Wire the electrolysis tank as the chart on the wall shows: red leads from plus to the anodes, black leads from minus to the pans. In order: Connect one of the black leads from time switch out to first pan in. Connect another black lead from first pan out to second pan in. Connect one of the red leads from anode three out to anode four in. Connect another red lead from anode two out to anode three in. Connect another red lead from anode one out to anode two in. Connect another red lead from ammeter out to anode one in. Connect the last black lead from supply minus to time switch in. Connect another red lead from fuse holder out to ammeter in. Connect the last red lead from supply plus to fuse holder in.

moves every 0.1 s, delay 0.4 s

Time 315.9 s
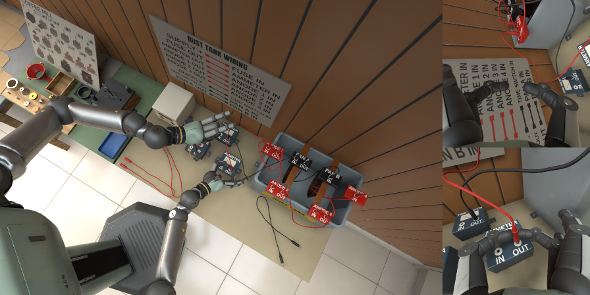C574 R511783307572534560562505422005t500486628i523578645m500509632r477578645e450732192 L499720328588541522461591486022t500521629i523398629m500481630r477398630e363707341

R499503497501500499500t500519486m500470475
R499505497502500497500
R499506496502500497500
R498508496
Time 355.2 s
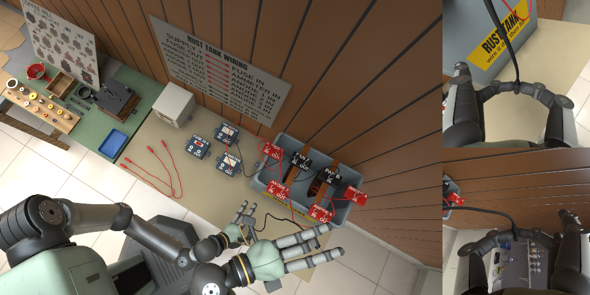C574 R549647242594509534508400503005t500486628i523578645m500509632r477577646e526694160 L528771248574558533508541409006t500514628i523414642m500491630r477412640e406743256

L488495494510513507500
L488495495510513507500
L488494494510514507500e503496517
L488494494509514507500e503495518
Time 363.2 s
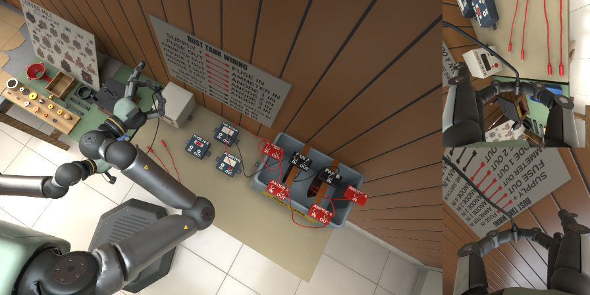C574 R456676343563517575438453563005t500486628i523578645m500509632r477577646e483704254 L397760317542577547438563453005t500514628i523413641m500491630r477416643e289736283

R518516492487501488500 L495511481
R517516492486501488500 L500524479
R518516492485501488500 L509535483
R519517492485501488500 L520534496500503501500
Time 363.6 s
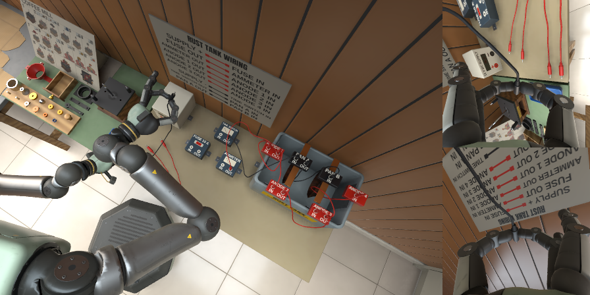C574 R465684340568519571432480570005t500486628i523578645m500509632r477577646e487703247 L397760316542577547438563453005t500514628i523413641m500491630r477416643e289735285

R519517492485501489500 L526527511501507503500
R519517492485500489500 L523521519502511505500
R518516492485500489500 L519514520504515507500
R517516493485500489500 L517511521504517507500
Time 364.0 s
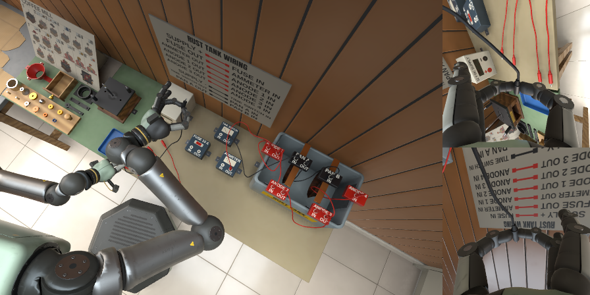C574 R473691337572521566432507573005t500486628i523578645m500509632r477577646e490702241 L400772309542577547438563453005t500514628i523413641m500491630r477416643e291736283

R517516493485500490500 L517510522504518507500
R518516492485500490500 L516510521504518507500e522501500
R519516492485500490500 L516508521504517506500
R518516492484500490500 L516508522504517506500
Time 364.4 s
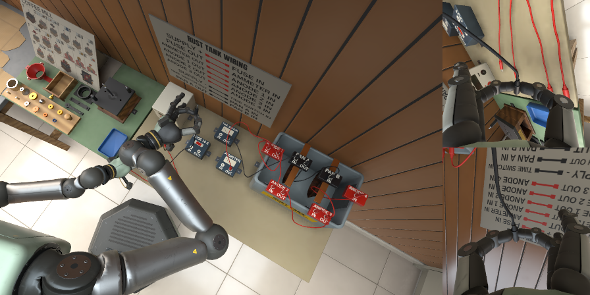C574 R482699334576523560436535568005t500486628i523578645m500509632r477577646e492700236 L410780317543579543425558468005t500514628i523413641m500491630r477416643e299741272

R518516492484500491500 L517508522504518505500
R518517492483500491500 L517507524504518505500
R518517492483500491500 L516507524504518505500
R517516492484500492500 L516506523504517505500
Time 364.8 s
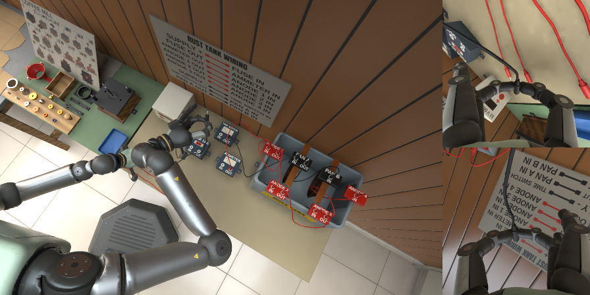C574 R491706331580524555443559557005t500486628i523578645m500509632r477577646e494698232 L417785327545582536414550492005t500514628i523413641m500491630r477416643e308741274

R518516492484500492500 L516506524505518505500
R518516492483499492500 L515506524505518504500
R518515492483499492500 L513507522504517504500
R518516492483500492500 L510506518503513503500
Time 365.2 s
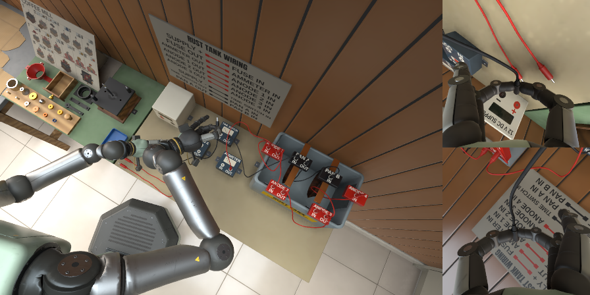C574 R499714328583526549452578540005t500486628i523578645m500509632r477577646e495697230 L425789337546584529412543519005t500514628i523413641m500491630r477416643e319737282

R517515492484500493500 L507503512502509502500
R514512493487499495500 L503501506502505501500
R509507495490499496500 L500499502501502500500
R504503497
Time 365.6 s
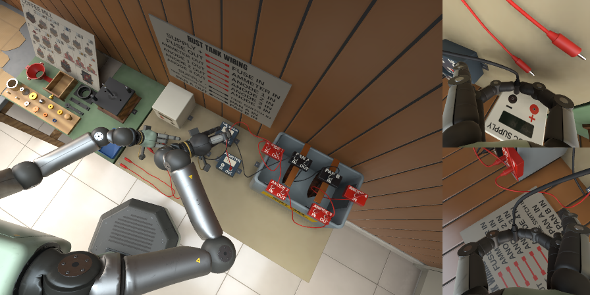C574 R508722325586528543462591518005t500486628i523578645m500509632r477577646e496695229 L432792347547585523417535544005t500513628i523413641m500491630r477416643e328729293

R500500498
hold
hold
L499499499
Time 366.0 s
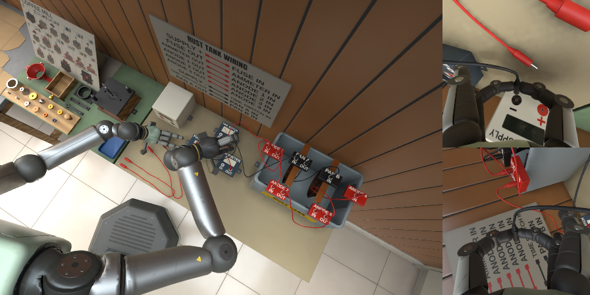C574 R514727323588528539469595501005t500486628i523578645m500509632r477577646e497694230 L434793349548585521420533550005t500513628i523413641m500491630r477416643e330727295

hold
hold
R497497500 L498499500
hold
R498498499
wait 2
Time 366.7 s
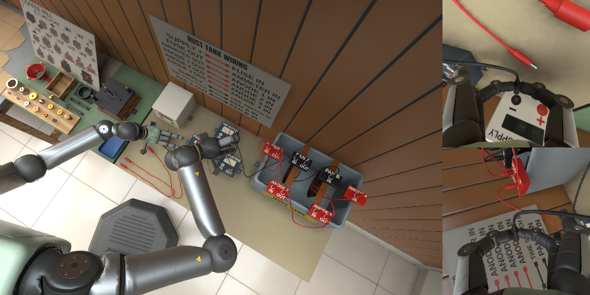C574 R514727323588528538469595501005t500486628i523578645m500509632r477577646e497694230 L434793349548585521420533550005t500513628i523413641m500491630r477416643e330727295

L503499506t500483489m500526480
L506498512t500482488m500528478
L506498512t500482487m500528477
L504499508500501500500
L501498504
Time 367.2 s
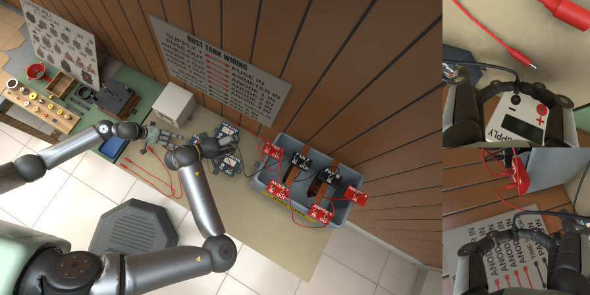C574 R514727323588528538469595501005t500486628i523578645m500509632r477577646e497694230 L434794350548585521420533550005t500513628i523413641m500491630r477416643e331726296

hold
hold
hold
L500499502497501502500
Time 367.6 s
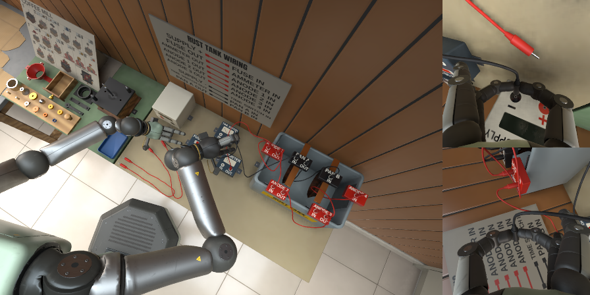C574 R514727323588528538469595501005t500486628i523578645m500509632r477577646e497694230 L436794355548585521420533550005t500513628i523413641m500491630r477416643e335723298

L501499504495502503500
L503498505496501502500
L503499505
hold
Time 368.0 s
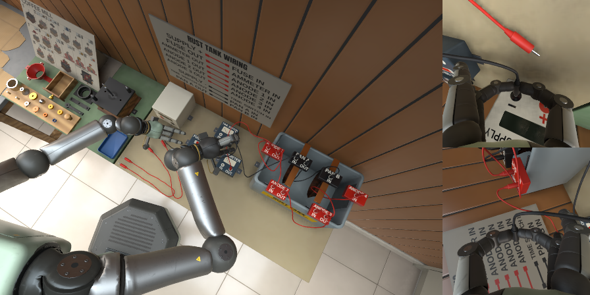C574 R514727323588528538469595501005t500486628i523578645m500509632r477577646e497694230 L436794355547586520420533550005t500513628i523413641m500491630r477416643e337721299

hold
hold
hold
Rt500505497m500490494 L501498503499500500500
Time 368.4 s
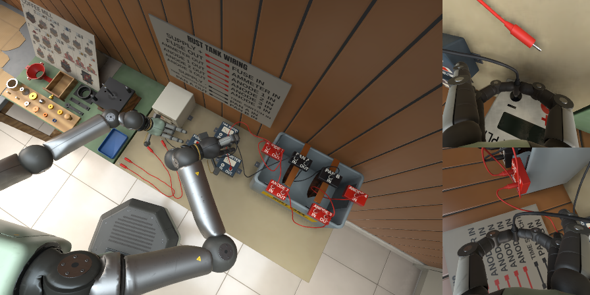C574 R514727323588528538469595501005t500486628i523578645m500509632r477577646e497694230 L438794357545588515420533550005t500513628i523413641m500491630r477416643e342717301

L502497505
L502496506499499500500
L502495506500499500500
L502495507
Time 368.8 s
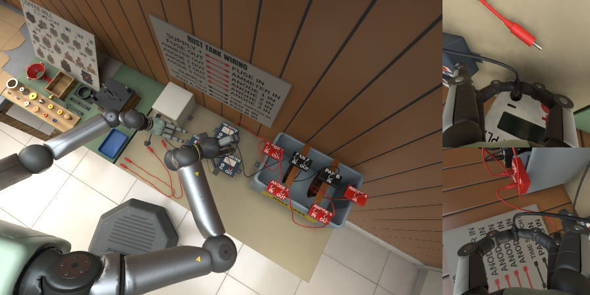C574 R514727323588528538469595501005t500486628i523578645m500509632r477577646e497694230 L438794357545588515420533550005t500513628i523413641m500491630r477416643e343716301

L502495508
hold
hold
hold
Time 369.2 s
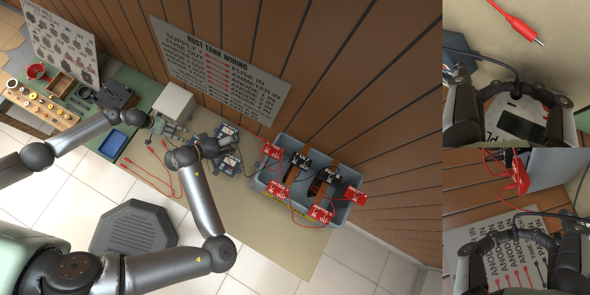C574 R514726323588528538469595501005t500486628i523578645m500509632r477577646e497694230 L439794358544589514419533549005t500513628i523413641m500491630r477416643e345713302

hold
L500497502
L499499500t500486492i500499499m500523484r500496498
Lt500495498i500499500m500509496r500499499
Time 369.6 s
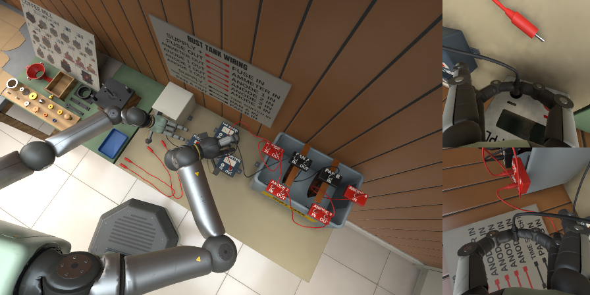C574 R514727323588528538469595501005t500486628i523578645m500509632r477577646e497694230 L439793359544588514419533549005t500513628i523413641m500491630r477416643e346712303

L499499500t500501500m500501500r500501500
Li500499499m500499500r500501501
Lt500501500r500503502
hold
Lt500503500i500497498m500497500r500497499
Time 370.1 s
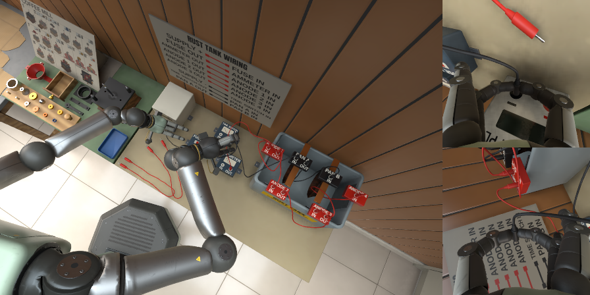C574 R514727323588528538469595501005t500486628i523578645m500509632r477577646e497694230 L439794359545588514419533549005t500513628i523414642m500490630r477415643e345713303

Lt500507501i500493496m500492500r500490494
Lt500509501i500489492m500490500r500488492
Lt500506500i500489492m500494500r500486490
Lt500502500i500491493m500498500r500490492
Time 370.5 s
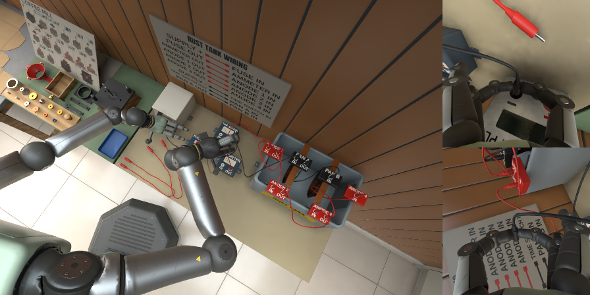C574 R514727323588528538469595501005t500486628i523578645m500509632r477577646e497694230 L439794359545588514419533549009t500515628i523414641m500488631r477418644e345713303

Lt500499500i500494495r500495496
Li500496497r500496497
hold
Li500498498
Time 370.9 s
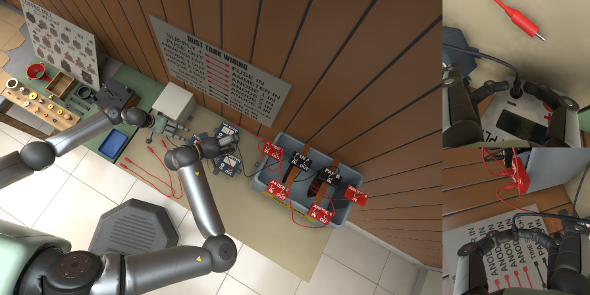C574 R514727323588528538469595501005t500486628i523578645m500509632r477577646e497694230 L439794359545588514419533549024t500522629i523403634m500480631r477405636e345713303

Lr500495496
hold
hold
Lr500498498
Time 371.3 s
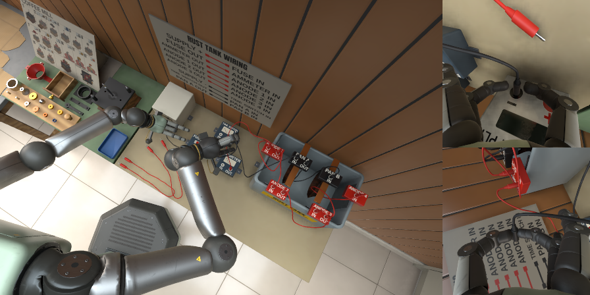C574 R514727323588528538469595501005t500486628i523578645m500509632r477577646e497694230 L439794359545588514419533549023t500521629i523399630m500481631r477402633e345713303

L498498499
L497498499
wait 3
R490493500498500499500 L496492498
R482487500495500498500 L494484497
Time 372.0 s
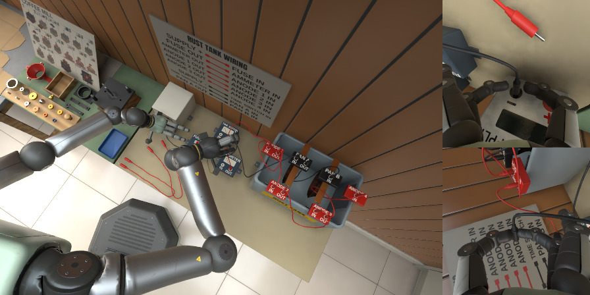C574 R514727323588528538469595501005t500486628i523578645m500509632r477577646e497694230 L439794359545588514419533549023t500521629i523397629m500481631r477399631e345713303

R474486501490499496500 L491476496
R470487504486499494500t500506496m500489493 L488469494
R468493508484499494500t500507496m500487492 L482464490501498499500
R468499512483499494500t500509495m500485491e477522526 L474464485502496499500
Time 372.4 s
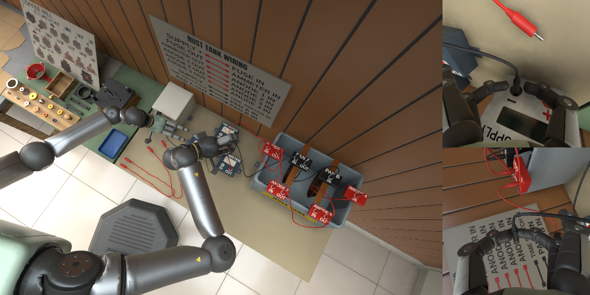C574 R510724323588529537470595497005t500486628i523578645m500509632r477577646e494699229 L438791359545588515419533549023t500521629i523397629m500481631r477399631e342715303

R471506515483499494500t500510494m500484489e494498527 L466472480504494498500
R474511516483498494500t500512493m500481487e509477528 L462480475505493497500
R480517515483498495500m500480486e511473529 L460487471504492497500
R484521516484498496500e503479530 L459490471504492497500
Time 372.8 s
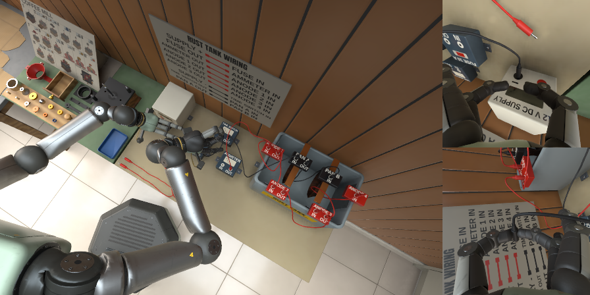C574 R498722326590530531477594474005t500486628i523578645m500509632r477577646e484712235 L430776355545587517418533547023t500521629i523397629m500481631r477399631e332723299

R487523517483498496500e493492529 L457494471505491497500
R488524517483498496500e485503526 L457496471505491497500
R490527516483498497500t500511493m500481487e481509523 L457498470505492497500
R493528516482498497500t500507496i500499500m500487492r500499500 L458498470505492496500
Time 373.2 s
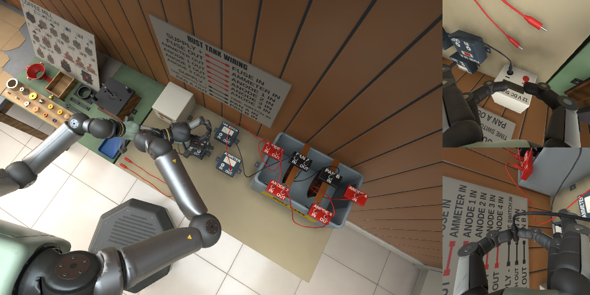C574 R489729333592530525485586451005t500486628i523578645m500509632r477577646e486704248 L414769344546584529415533540023t500521629i523397629m500481631r477399631e314735287

R496529515482498497500t500506496m500489493 L465499475504494496500
R498529515482498497500t500507496m500487492 L474500481503496497500
R500529514483498498500t500509496i500501500m500484489r500501499 L486500490502497499500
R503530512483499499500t500510495m500482488 L495500496
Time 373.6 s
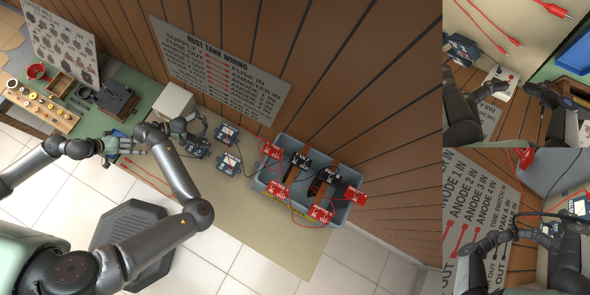C574 R485741341593531519491571430005t500486628i523577645m500509632r477577646e479706258 L396768331546579541412535531023t500521629i523397629m500481631r477399631e288737280

R506530510482498499500t500512494m500480486
R508529509482498499500t500513493m500478485
R511528506482498499500m500478484
R514528504482498499500
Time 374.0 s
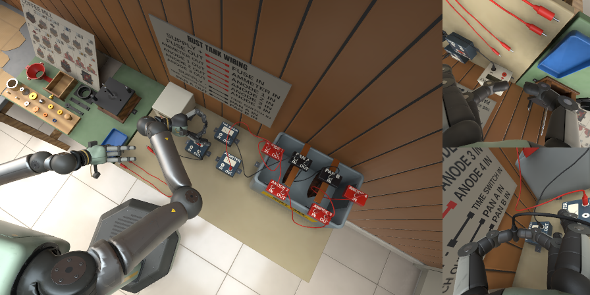C574 R485754347594532512494550414005t500486628i523578645m500509632r477577645e470708266 L389767327546576546411536528023t500521629i523397629m500481631r477399631e275732282

R519524499483498500500t500513492
R522520495483498501500
R521513493486498501500
R515506492490499500500
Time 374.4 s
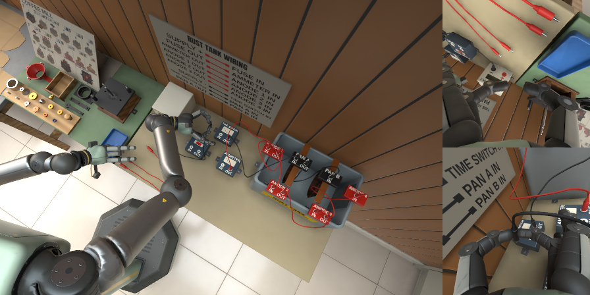C574 R490767350595532505497524403005t500486629i523578645m500509632r477577645e461708274 L389768327545576546411536528023t500521629i523397629m500481631r477399631e275732282

R508502494t500512493m500479485
R502500497498500500500t500508495i500499500m500484490r500499501
Rt500506497m500488493
hold
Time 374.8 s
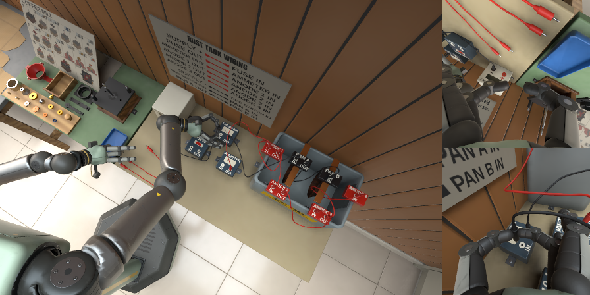C574 R499774348594533500499503400005t500486629i523578645m500509632r477577645e459707277 L389768327545576546411536528023t500521629i523397629m500481631r477399631e275732282

Rr500501500
R499498499i500501500m500488492r500501500
L500500499
L501500499
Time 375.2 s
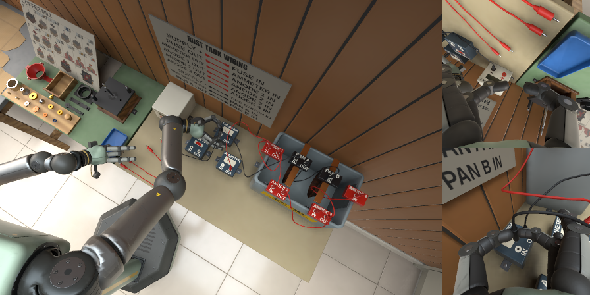C574 R500774347595533500499501400005t500486629i523577645m500509632r477577646e458707277 L389768327545576546411536528023t500521629i523397629m500481631r477399631e275732282

hold
L500500499
hold
hold
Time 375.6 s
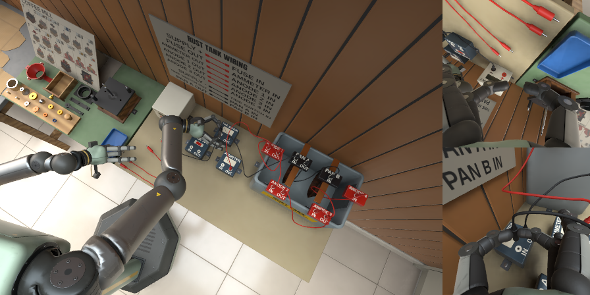C574 R499774347594533500499502400005t500486629i523578645m500509632r477578645e458707277 L389768327546576546411536528023t500521629i523397629m500481631r477399631e275732282

R498507498501500498500t500508495m500486491r500500499
R496513498502500497500t500510494m500483489
R496512499
R499508499501500499500
hold
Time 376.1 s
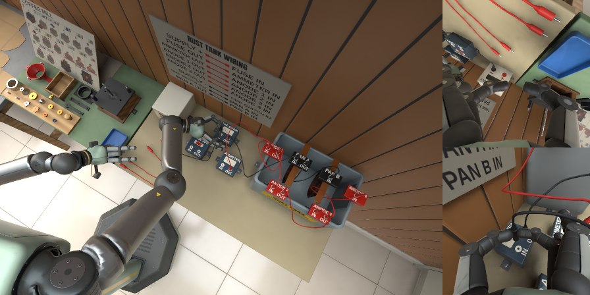C574 R499776347595532500499502400005t500486629i523578645m500509632r477578646e457707278 L389768327545576546411536528023t500521629i523397629m500481631r477399631e275732282

Rm500483488
hold
hold
hold
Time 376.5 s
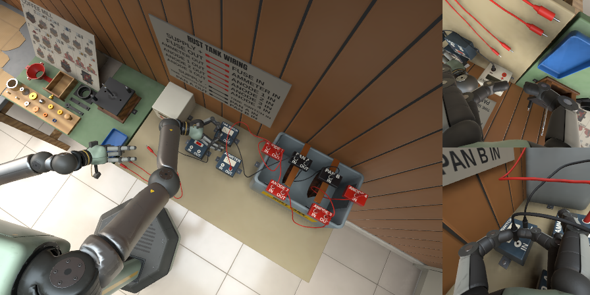C574 R499780347596530500499504400005t500486629i523578645m500509632r477578645e453708279 L389768327545576546411536528023t500521629i523397629m500481631r477399631e275732282

hold
R500500498
hold
hold
R500499499
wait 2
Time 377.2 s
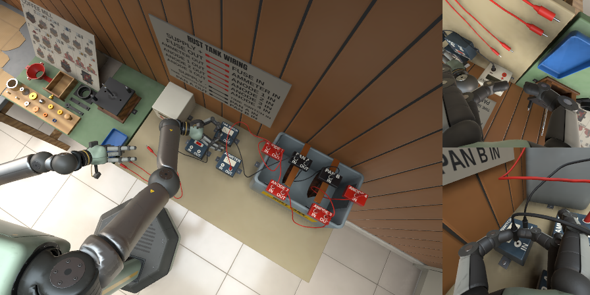C574 R499780347595530500499504400005t500486629i523578645m500509632r477578645e453708279 L389768327545576546411536528023t500521629i523397629m500481631r477399631e275732282

R499500499499499500500
R499501499498499500500
R499504499
R499506499
R499504499
Rt500511493m500481487
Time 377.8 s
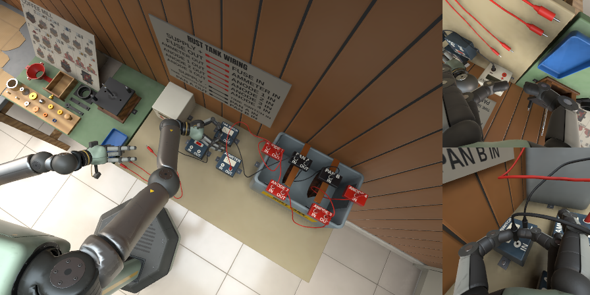C574 R499781347595530501500502400005t500486629i523578645m500509632r477578645e453708279 L389768327545576546411536528023t500521629i523397629m500481631r477399631e275732282

Rt500513492m500479485
Rt500515491m500476482
R500501499t500517488m500472477
R499503498501500499500t500519486m500470474
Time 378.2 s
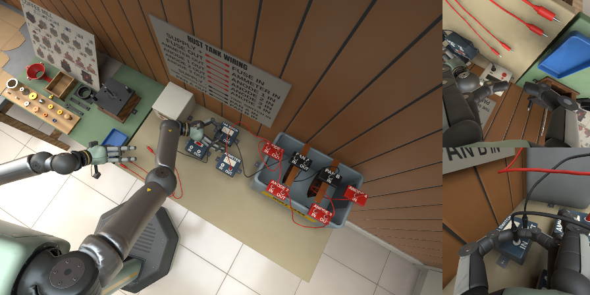C574 R499782347596529500500502400005t500486629i523578645m500509632r477578645e451709280 L389768327546576546411536528023t500521629i523397629m500481631r477399631e275732282

R499505498t500520486m500469473
R498506498501500499500
R498505498
R499506498
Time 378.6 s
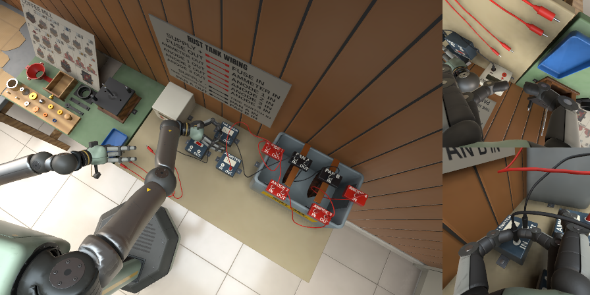C574 R499782347596529500500502400005t500486629i523578645m500509632r477578645e450709280 L389768327546576546411536528023t500521629i523397629m500481631r477399631e276732282

R499507498
hold
hold
hold
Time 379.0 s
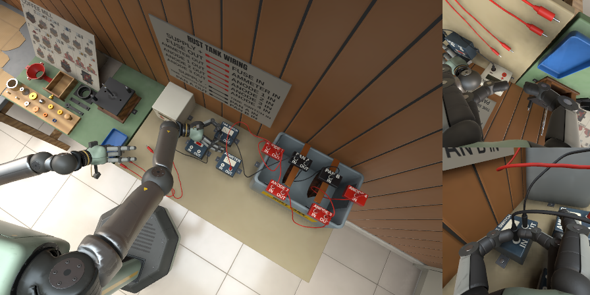C574 R499784347596527500499503400005t500486629i523578645m500509632r477578645e447710281 L389768326546576546411536528023t500521629i523397629m500481631r477399631e276732282

hold
R499501498t500515490m500475481
R500499499500500500500t500505497m500490495
Rt500499500m500500501
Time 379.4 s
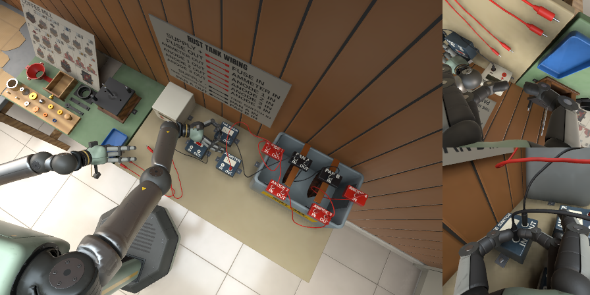C574 R499785347596528500499503400005t500486630i523578645m500509632r477578645e447710281 L389768327546576546411536528023t500521629i523397629m500481631r477399631e276732282

Rm500501500
Rt500499500
Rt500498500m500501499
Rt500496500i500503499m500503499r500503499
Rt500492500i500510495m500508499r500510495
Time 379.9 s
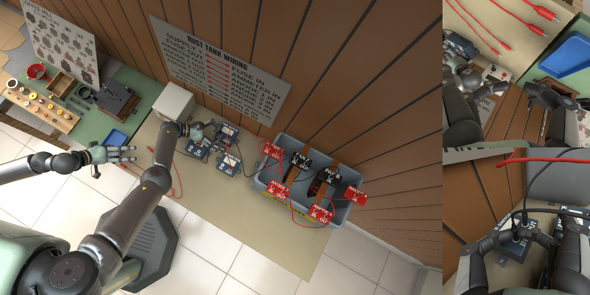C574 R499785347596528500499503400006t500486630i523578645m500509633r477578645e447710281 L389768327546576546411536528023t500521629i523397629m500481631r477399631e276732282

R500498498t500492499i500515491m500511498r500514493
R500498497t500495500i500514492m500507499r500514492
Rt500499499i500513491m500503499r500513492
Rt500501500i500511492r500511491
Ri500506495r500508493
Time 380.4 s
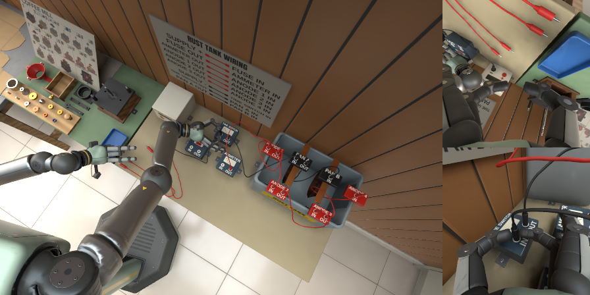C574 R499785347596528500499503400016t500481630i523583643m500515632r477583642e447710281 L389768327545577546411536528023t500521629i523397629m500481631r477399631e276732282

Ri500504497r500504496
R501498499499500504500i500504496
R504497500498500510500e519496494
R505496500498500511500t500503500m500496500r500505496
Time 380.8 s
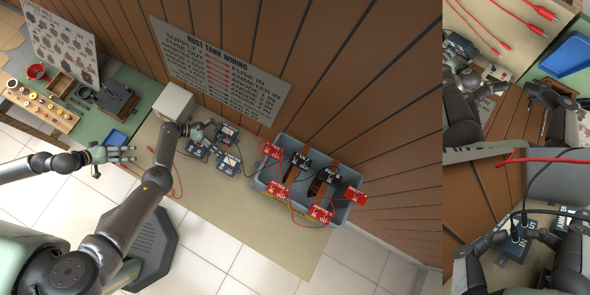C574 R499785347596528500499503400023t500478629i523597634m500520631r477599632e447710281 L389768327546576546411536528023t500521629i523397629m500481631r477399631e275732282

R503497499t500505500m500495500
Rm500495500
Rt500504500m500495500
Rt500503500m500495500
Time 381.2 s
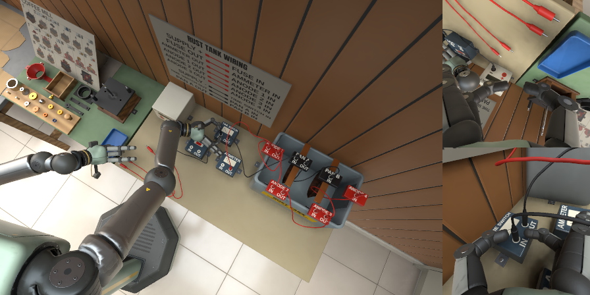C574 R500784347593536500499501400023t500479629i523599632m500519631r477598633e454708279 L389768327546576546411536528023t500521629i523397629m500481631r477399631e275733282

Rt500503500m500495500
Rt500504500m500495500
Rt500500499m500499499
Rt500506495i500502498m500489492r500499500
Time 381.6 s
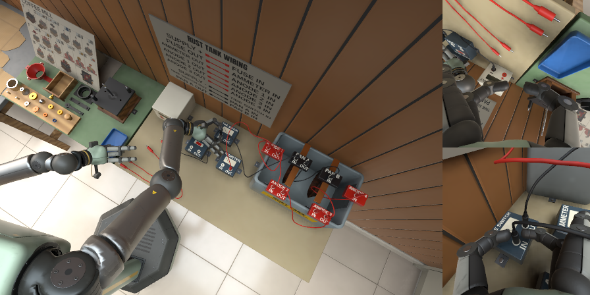C574 R500784347592539500499500400013t500483629i523598633m500514631r477601630e455708278 L389768327545576546411536528023t500521629i523397629m500481631r477399631e276733282

R500499498t500513490i500499500m500479484r500496503
Rt500518487i500497503m500473478r500494505
Ri500495504m500475481r500494505
Rt500518489i500496503m500474481r500496503
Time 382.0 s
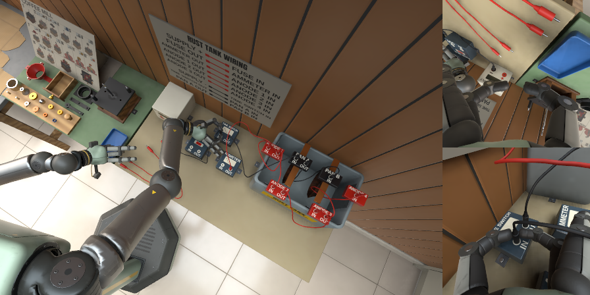C574 R500784347592539500499500400008t500485629i523598633m500511630r477601631e455708278 L389768327546576546411536528023t500521629i523397629m500481631r477399631e276733282

Ri500496503r500496503
Rt500517489i500496502
Ri500497502
hold
